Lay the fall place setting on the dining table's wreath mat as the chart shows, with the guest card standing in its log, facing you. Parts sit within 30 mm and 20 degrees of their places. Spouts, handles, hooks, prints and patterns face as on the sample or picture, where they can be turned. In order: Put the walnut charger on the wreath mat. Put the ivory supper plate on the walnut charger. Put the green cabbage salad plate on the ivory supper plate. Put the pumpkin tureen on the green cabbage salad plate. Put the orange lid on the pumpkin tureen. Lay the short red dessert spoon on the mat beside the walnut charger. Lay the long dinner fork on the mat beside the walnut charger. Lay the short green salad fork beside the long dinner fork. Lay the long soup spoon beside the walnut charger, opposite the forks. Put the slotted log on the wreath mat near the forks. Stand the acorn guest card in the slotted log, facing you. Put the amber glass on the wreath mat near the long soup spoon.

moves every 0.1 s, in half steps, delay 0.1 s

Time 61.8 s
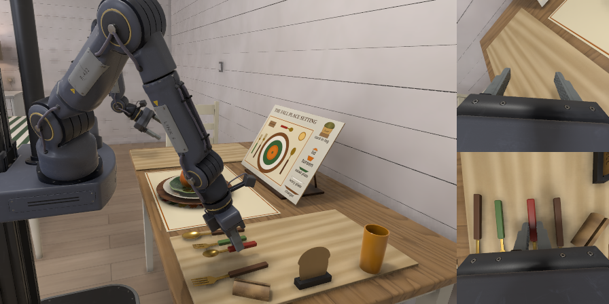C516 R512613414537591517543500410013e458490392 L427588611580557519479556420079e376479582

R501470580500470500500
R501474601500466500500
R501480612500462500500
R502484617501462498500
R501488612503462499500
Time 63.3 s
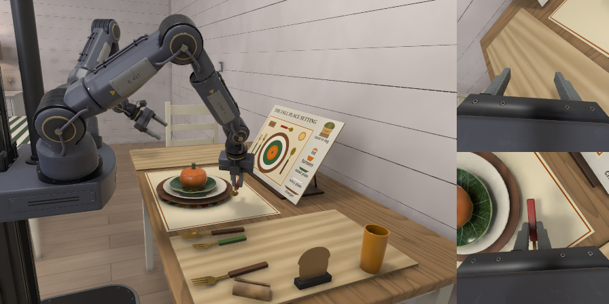C516 R514606497506591540599500485013e473493434 L427588611580557519479556420079e376479582

R500508611500462500500
R499512613503462499500
R501518608503462499500
R501522601500464500500
R501530586500468500500
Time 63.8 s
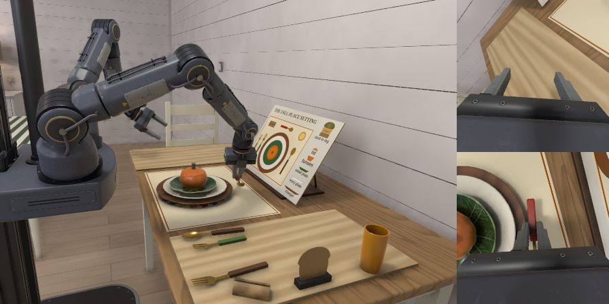C516 R514610526492591540598500520013e478508451 L427588611580557519479556420079e376479582

R499536564501474498500
R500536534503482499500
R500530517
R501528503
R500524500500500500513
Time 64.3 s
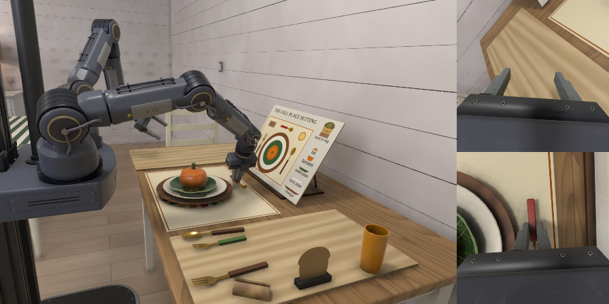C516 R514619539485591538593500536013e479525464 L427588611580557519479556420079e376479582

R499514497
R499504497
R501498498501500498500
hold
hold
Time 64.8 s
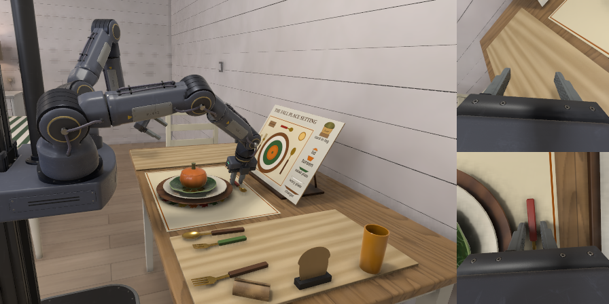C516 R514622539485591538593500536026e479528465 L427588611580557519479556420079e376479582

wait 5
R500498496
hold
hold
hold
R500482496
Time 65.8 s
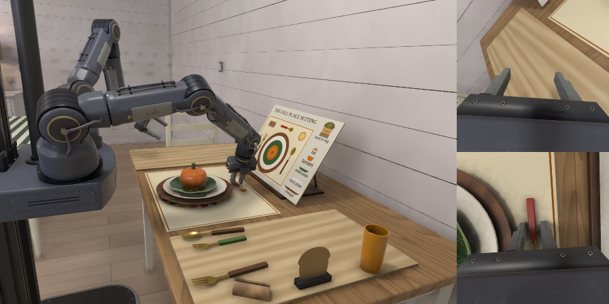C516 R514622538485591538593500536026e479528465 L427588611580557519479556420079e376479582

R500464489500498500503
R502446473499492497500
R503438454498484495500
R506442425495474490500
R504454403494466487500e505444433
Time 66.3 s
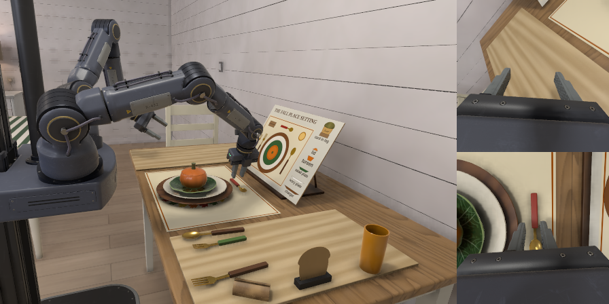C516 R515611532485592536590497544029e479519461 L427588611580557519479556420079e376479582

R500468390494464487500
R500474384494462487500
R501480382493462484500
R502484385493462484500
R501488382492464486500
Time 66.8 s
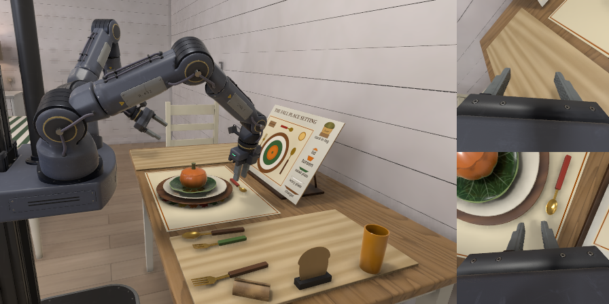C516 R516604503488596526570490571029e479505442 L427588611580557519479556420079e376479582

R500492384494464487500
R501492382494462487500e487476428
R501494382492462486500e483478429
R503496381493462484500
R503498383493464484500
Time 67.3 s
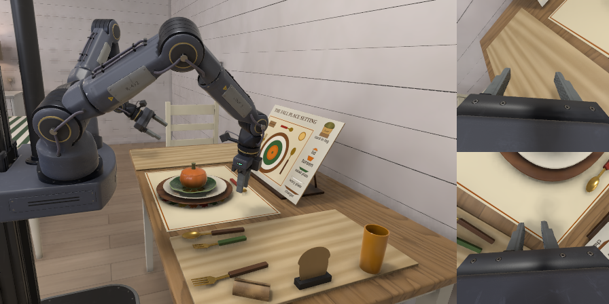C516 R516602473493598517541487590029e475496424 L427588611580557519479556420079e376479582

R503498383494464487500
R502500385494464487500
R502502385492464486500
R502502385493462484500
R502504385493462484500
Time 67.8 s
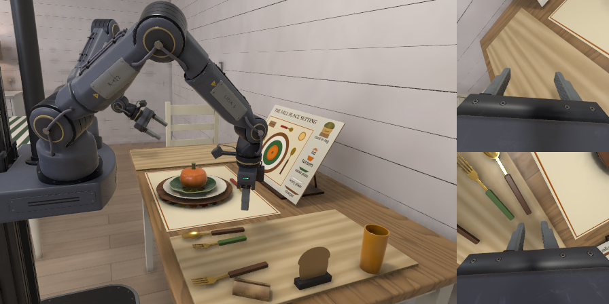C516 R518602443501599511508489599029e468492408 L427588611580557519479556420079e376479582

R502506385495464485500e471500437
R502510385494464487500e471506437
R503514387492464486500e472510440
R504520396493464484500
R502524406494466487500
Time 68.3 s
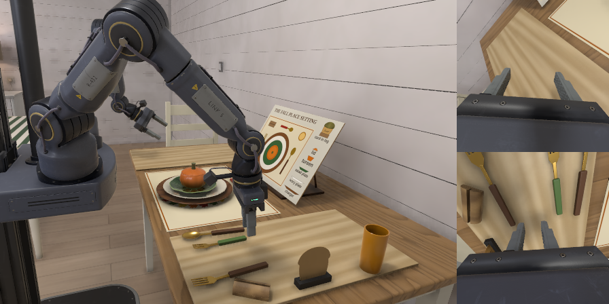C516 R519605414510599508474495596029e460492392 L427588611580557519479556420079e376479582

R502524430495474490500
R502520456497484492500
R501512481
R500502494500498500500
R498498499
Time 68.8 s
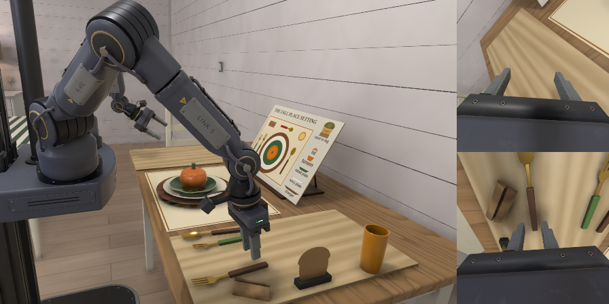C516 R519610401516598507458500591029e457496383 L427588611580557519479556420079e376479582

R497498501500500500500
hold
R498500499
R498512499
R499528502500498500500
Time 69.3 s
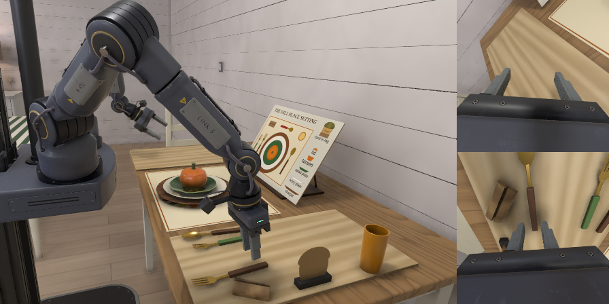C516 R519610401516598507458500591029e457496383 L427588611580557519479556420079e376479582

R500538504
R500542504
R499536502
R500528500
R500514500
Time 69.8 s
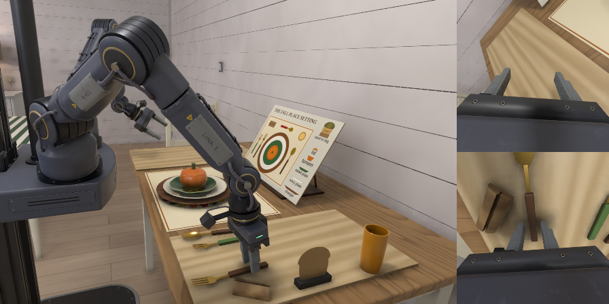C516 R520620402515598508457500590029e461502383 L427588611580557519479556420079e376479582

hold
hold
R497498501500500500471
hold
hold
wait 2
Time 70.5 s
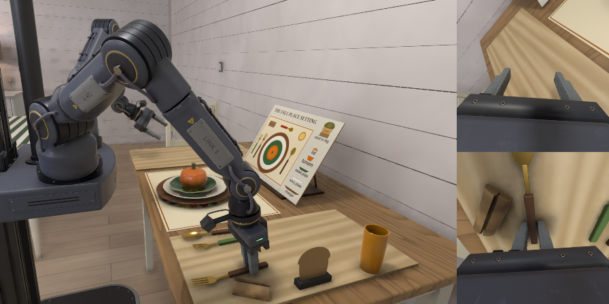C516 R520621402515599508457500590014e462503383 L427588611580557519479556420079e376479582

hold
R498496499
R498486499
R498476499
R500470500
R500470500
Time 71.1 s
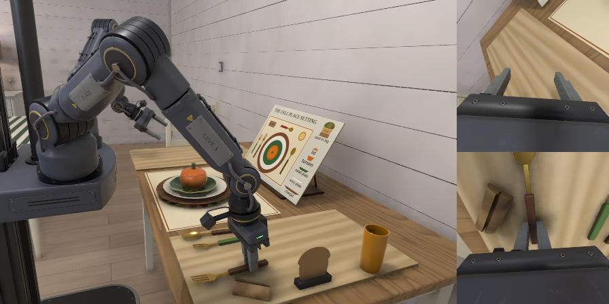C516 R520619402516598508457500590013e461502383 L427588611580557519479556420079e376479582

R500478500
hold
hold
R498500499
hold
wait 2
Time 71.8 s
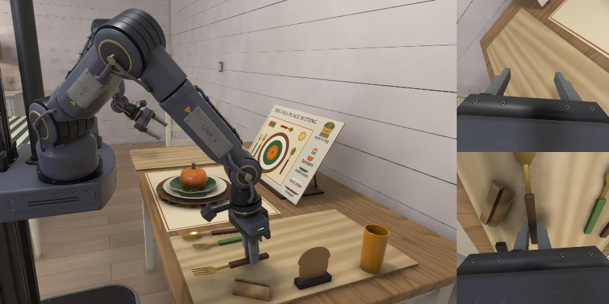C516 R520615402515599508457500590013e460499384 L427588611580557519479556420079e376479582

R497500501
hold
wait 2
R497488503500494500500
R495478507500486500500
R490462513500478500500
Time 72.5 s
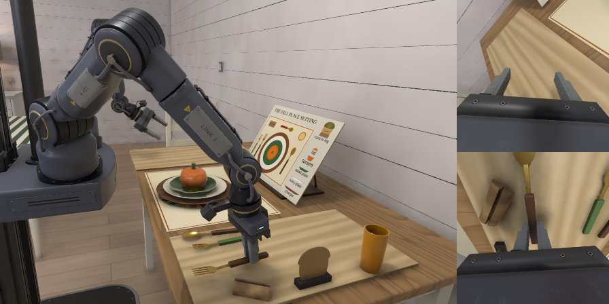C516 R520614402515599508455500589013e460499384 L427588611580557519479556420079e376479582

R488450521501470498500
R485442527500464500500
R483442532500462500500
R481446538500462500500
R477450543500462500500
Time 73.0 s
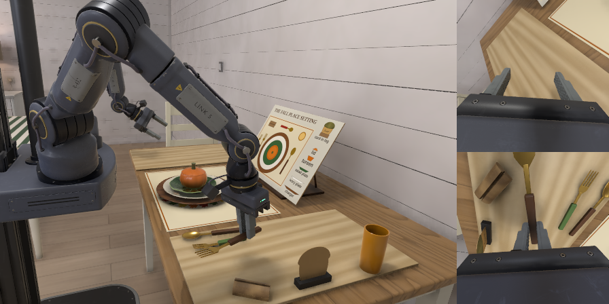C516 R516601409513598512431500572013e454492383 L427588611580557519479556420079e376479582

R475454548500460500500e480482501
R473458552500460500500
R470462555500460500500
R469466557500460500500
R469470559500460500500
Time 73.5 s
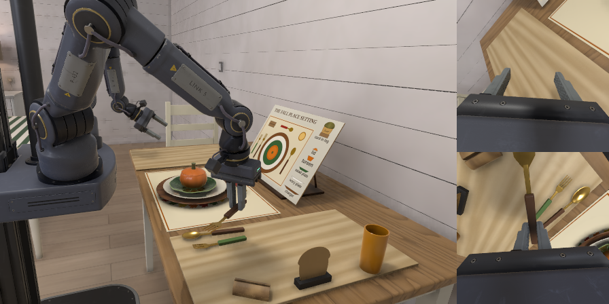C516 R510590422508599515410501544013e449487384 L427588611580557519479556420079e376479582

R470472561502460501500
R469476563502460501500
R467478562500460500500
R467480562500460500500
R467482562500460500500
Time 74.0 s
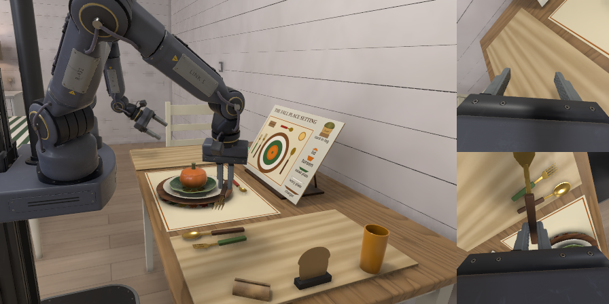C516 R502584438502598517400500509013e448484387 L427588611580557519479556420079e376479582

R467484562500460500500e517506511
R467486562500462500500
R465488562500462500500
R465488562500460500500
R467490562502460501500
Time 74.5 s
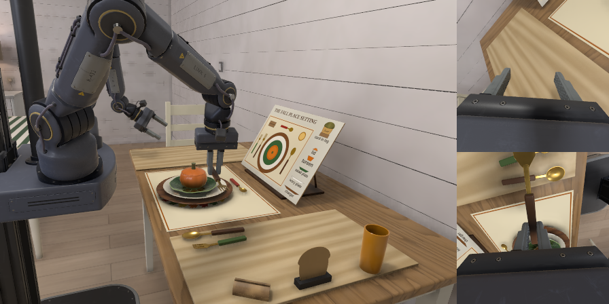C516 R494581454496599516404500474013e452484391 L427588611580557519479556420079e376479582

R467492562502462501500
R467494562500462500500
R467494562500460500500
R467496562500460500500e539522532
R468496560500462500500
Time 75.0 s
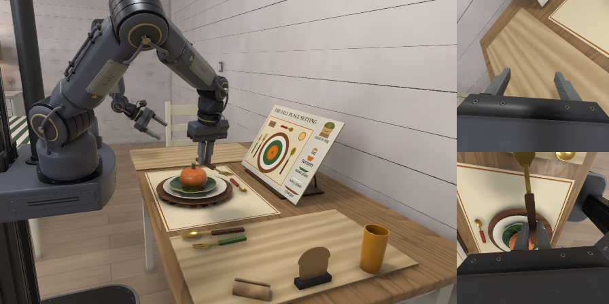C516 R485579471490599514419500441013e460487398 L427588611580557519479556420079e376479582

R467498562500462500500
R467500562500460500500
R467502562500460500500
R467502562502460501500
R468504560502462501500
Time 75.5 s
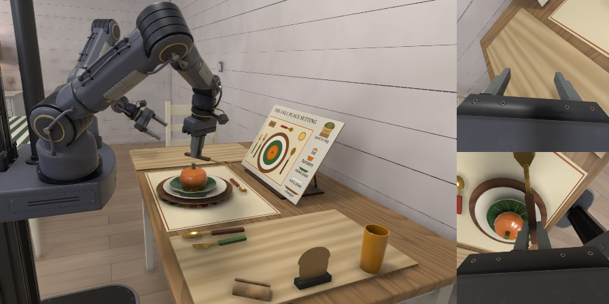C516 R477579488485599509445500417013e469492409 L427588611580557519479556420079e376479582

R468506560501462498500
R468506560501462498500e527530562
R467508562500460500500
R468510560500460500500
R468510560500460500500
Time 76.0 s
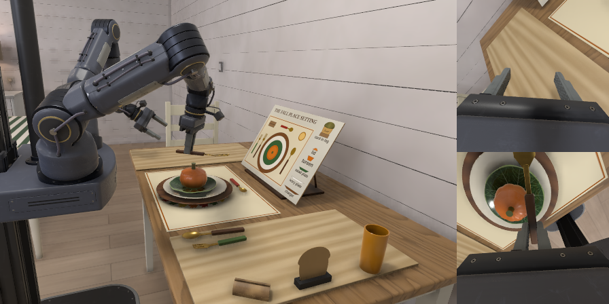C516 R469581504483598503478500403013e476499425 L427588611580557519479556420079e376479582

R468514560503462499500
R466518564503460499500
R465520568500460500500
R463524574500460500500
R461532579500464500500e493546596
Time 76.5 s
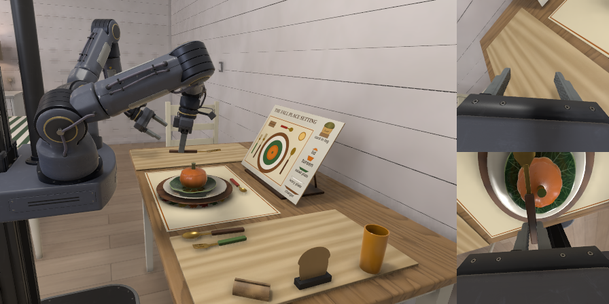C516 R461586521483598497513500401013e479506445 L427588611580557519479556420079e376479582

R459540583501466498500e487552600
R458552587503474499500
R459562583503484499500
R465574574502492501500
R470582561
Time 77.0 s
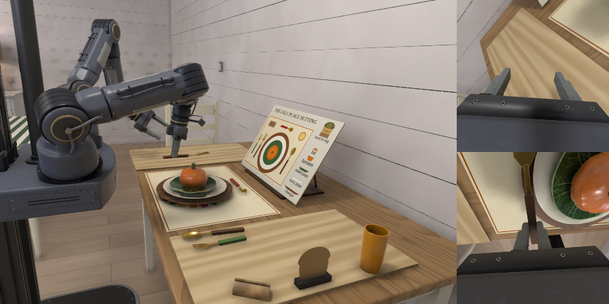C516 R450599543484598493536500407013e474519471 L427588611580557519479556420079e376479582

R478586545
R485580528
R494560515
R495544507e492532514
R499530502501500498500e497530507
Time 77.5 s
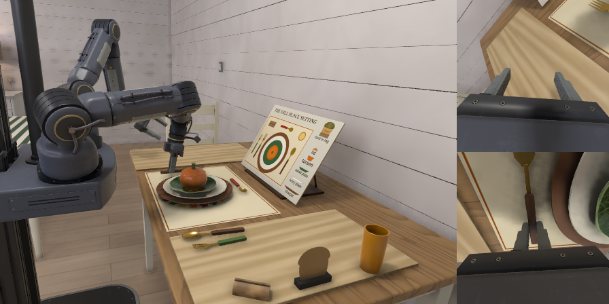C516 R446619553484598494537500407013e468532484 L427588611580557519479556420079e376479582

R498524499501500498513e498522506
R499514497500500500500
hold
hold
hold
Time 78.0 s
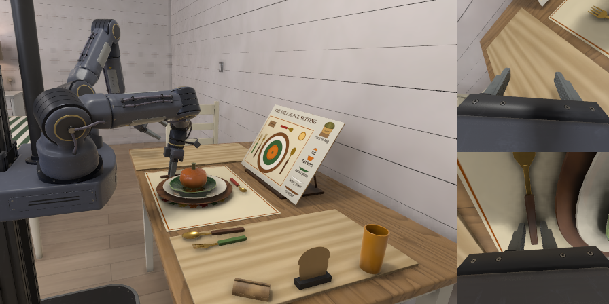C516 R446623553484598493537500407026e468537485 L427588611580557519479556420079e376479582

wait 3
R501498498
hold
hold
R499498497
hold
R499494497
R501482498
R503466499500500500503
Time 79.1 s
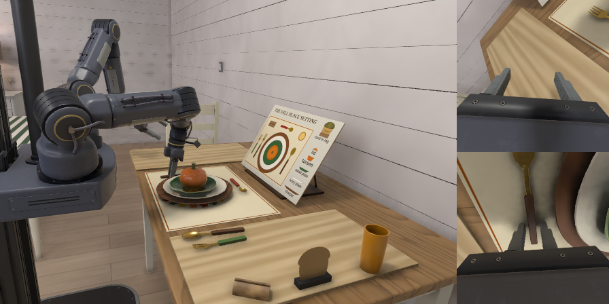C516 R446623553484598493537500407026e468536485 L427588611580557519479556420079e376479582

R505444493
R510426487501500498500
R518414470
R524412454501500496500
R532418435e532446429
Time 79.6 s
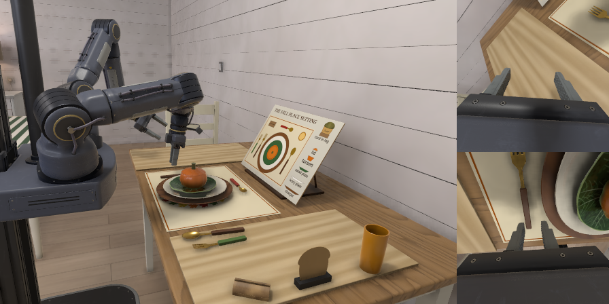C516 R449606549485599494537500407029e470526480 L427588611580557519479556420079e376479582

R538428420501500496500
R542444409
R543452407501498498500
R545460402501498498500
R546468400501500496500e516468399
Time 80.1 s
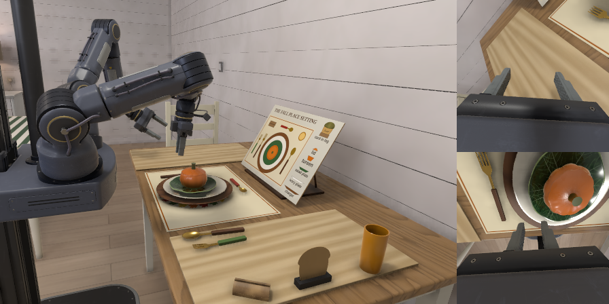C516 R459590528488599496537500407029e478512458 L427588611580557519479556420079e376479582

R546476400e511476399
R547480396499500497500e503476398
R546484398501498498500e495476402
R547488396501498496500e490478399
R548492394501500496500e483482399
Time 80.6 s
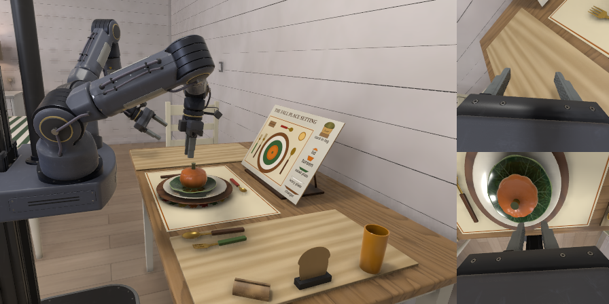C516 R472585502491600497538501407029e479504431 L427588611580557519479556420079e376479582

R548496394500500496500e478484403
R547500396e474488408
R546504398501500496500e469490413
R545508395e466492416
R545512395501500496500e465494424
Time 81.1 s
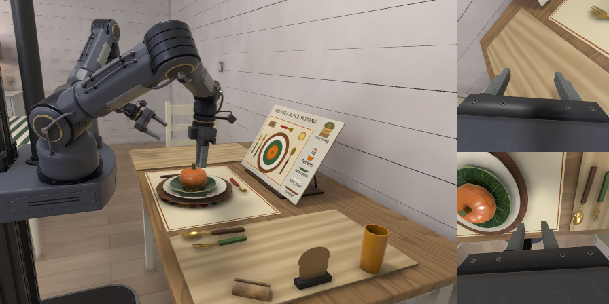C516 R484585475494600498538500407029e473500406 L427588611580557519479556420079e376479582

R546518398e465500430
R545522402500500496500e467506436
R545528402500500496500
R542534403501498496500
R540544408501500496500
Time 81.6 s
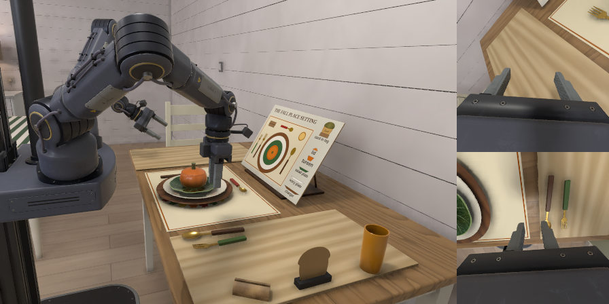C516 R496590450497600499538500408029e464500388 L427588611580557519479556420079e376479582

R539556412501500496500
R532566429
R524572443500500496500e504548474
R516558465
R508542479
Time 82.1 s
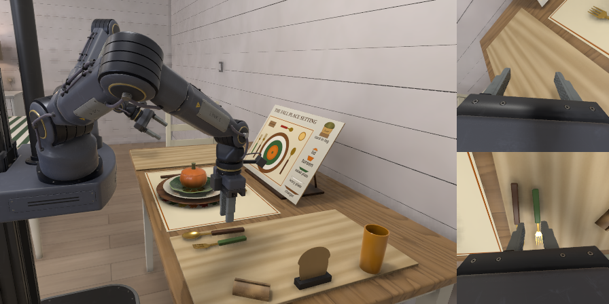C516 R505607431499600500538500408029e461509378 L427588611580557519479556420079e376479582

R504520491501500498500
R499506497
hold
hold
hold
hold
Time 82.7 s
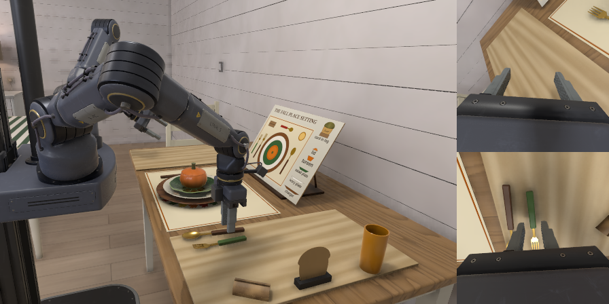C516 R506610429500600500538500408029e462512377 L427588611580557519479556420079e376479582

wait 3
R497514501500498500500
R497528501
R497540501
R498542499500498500500
R498538499
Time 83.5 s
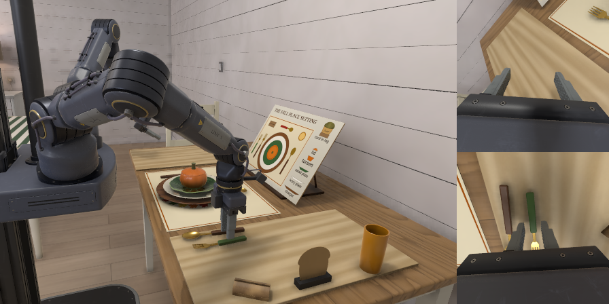C516 R505617429500600500539500408029e463515377 L427588611580557519479556420079e376479582

R498528499
R500514500
R498504499
hold
R498498499500500500471
hold
